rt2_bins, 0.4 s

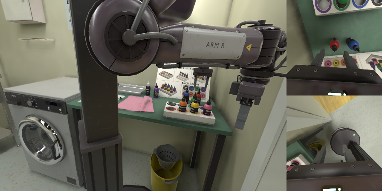R 264 -225 157, 0 0 -100, -93 -37 0, 49. L 575 172 136, 0 0 -100, -57 82 0, 56. Base. Camera -159 -389 343, 45 83 -32, 89 -46 4

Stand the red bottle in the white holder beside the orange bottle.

0 128 128 128 128 128 128 141 129 128 86 128 127 128 126 128 128 128
